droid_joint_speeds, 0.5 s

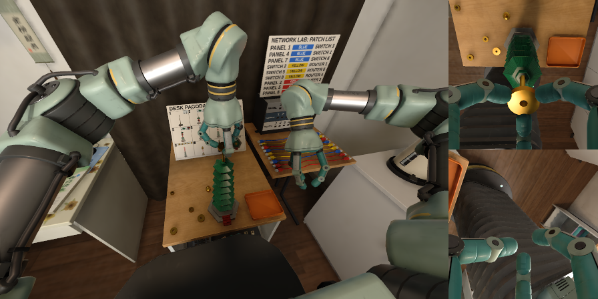R joints 115 58 -112 111 -100 136 4, 307 -315 260, -60 1 -80, -80 3 60, 22, tips 0 -16 133, 18 10 147, -18 11 146. L joints 104 -2 -74 85 -126 134 -19, 420 -98 338, 0 -1 -100, 49 -87 1, 29, tips 0 23 132, 19 -12 132, -20 -10 132. Torso joints 330. Base. Camera 108 -23 613, 73 -18 -66, -24 -97 0

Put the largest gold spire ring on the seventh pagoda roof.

[0.00, 0.00, 0.00, 0.00, 0.00, 0.00, 0.00, 0.85, 0.000, 0.000, 0.000, 0.000, 0.000, 0.000, 0.000, 0.000, 0.000, -0.15, 0.02, -0.04, 0.12, -0.06, -0.09, 0.12, 0.90, 0.000, 0.000, 0.000, 0.000, 0.000, 0.000, 0.000, 0.000, 0.000, 0.000, 0.000, 0.000, 0.000]
